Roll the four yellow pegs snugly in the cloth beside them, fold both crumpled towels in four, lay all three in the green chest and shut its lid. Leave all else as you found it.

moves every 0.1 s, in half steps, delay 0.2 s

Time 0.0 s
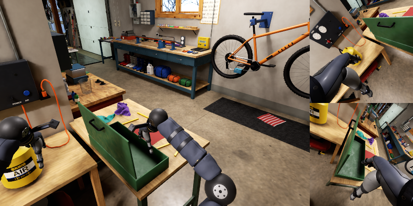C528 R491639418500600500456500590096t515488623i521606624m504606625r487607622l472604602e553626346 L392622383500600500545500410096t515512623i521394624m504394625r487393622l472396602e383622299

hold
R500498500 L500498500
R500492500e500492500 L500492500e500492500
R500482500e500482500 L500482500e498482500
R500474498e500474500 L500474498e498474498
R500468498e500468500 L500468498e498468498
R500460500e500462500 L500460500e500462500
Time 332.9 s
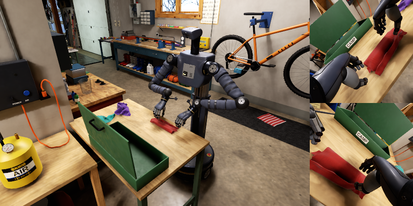C528 R511710587494599492437490423044t515517624i521576625m504577625r487577622l472579609e495678681 L551712557484599498593515534035t514478625i521428625m504428625r487428621l473425609e654647535

R505504469m500501500l500501500e504500463 L511500451
R504502481500502498500 L505498469500504500500
L503498488
R500500500500500500500
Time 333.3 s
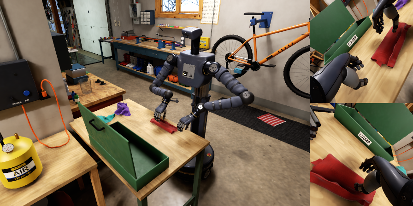C528 R513711579495600495435493425047t515516624i521578625m504578625r487579622l473581609e497679673 L553712545485599500595514526036t514479625i521428625m504428625r487427621l473425609e657639533

hold
hold
hold
R500502498
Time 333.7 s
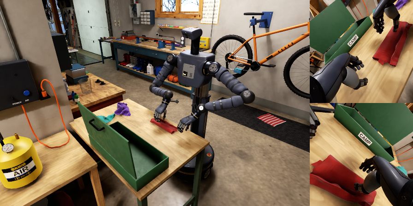C528 R513711579496600495435493425048t515515624i521578625m504578625r487579622l473581609e497679673 L554711544485599500596514526036t514479625i521428625m504428625r487427621l473425609e658639533

R500504498t500499500i500501500m500501500
R500506498502500498500
R502510498502498498500r500501500l500501500
R502510498t500499500i500501500m500501500
R502512500
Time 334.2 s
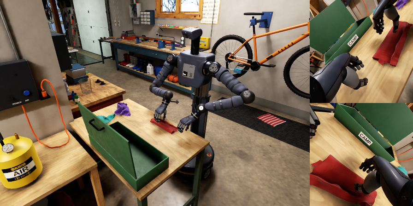C528 R513713578496600496435495424049t515515624i521579625m504579625r487579622l473581609e497679672 L554711544485599500596514526036t514479625i521428625m504428625r487427621l473425609e658639533

R500512500502500498500t500499500i500501500m500501500r501501500l500501500
R500512498502498498500
R500510498r500501500
R500510500502498500500t500498500i500502500m500502500r500502500l500502500
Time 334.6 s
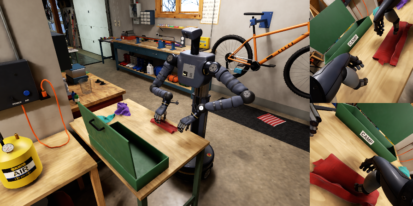C528 R513715578498600497436496424051t515514624i521580625m504580625r488580622l473582609e498679673 L554711544485599500596514526036t514479625i521428625m504428625r487427621l473425609e658639533

R500512502r500502500
R502512500
R502512502t500497500i500503500m500502500r500503500l500502500
R502510502m500502500
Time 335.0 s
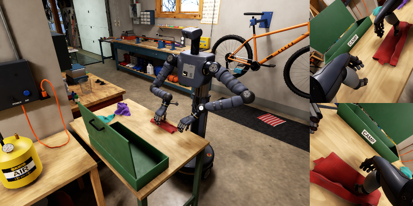C528 R513717578498600498436497423054t515513624i521581625m504582625r488582622l473584609e498680673 L554711544485599500596514526036t514479625i521428625m504428625r487427621l473425609e658639533

R502510502
R502510502t500498500i500502500m500502500r500502500l500502500
R502512504
R502512504
